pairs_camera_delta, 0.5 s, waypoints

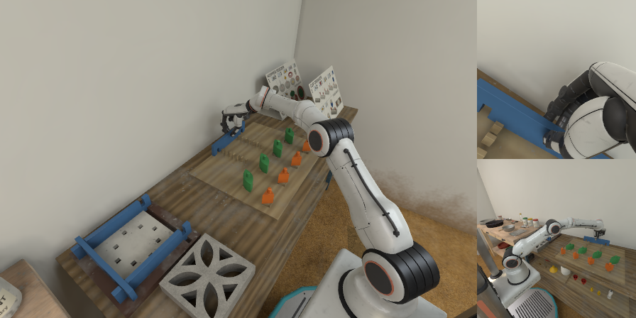R -46 -139 1194, -16 69 70, -81 -50 30, 9, tips 21 51 176, 35 80 178, 8 81 178, -14 57 86, -30 57 78. Base. Camera 736, 1 -78 -63

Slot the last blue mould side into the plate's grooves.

position x=-32 y=-19 z=-105 rotation rx=+0.2 ry=-6.7 rz=-7.3 grip=-9 thumb thumb_x=+5 thumb_y=+40 thumb_z=-18 index index_x=-5 index_y=-21 index_z=-8 middle middle_x=-1 middle_y=-17 middle_z=-9 ring ring_x=-1 ring_y=+2 ring_z=-6 little little_x=-1 little_y=+2 little_z=-5 | base forward=+0 left=+0 turn_left=+0.0
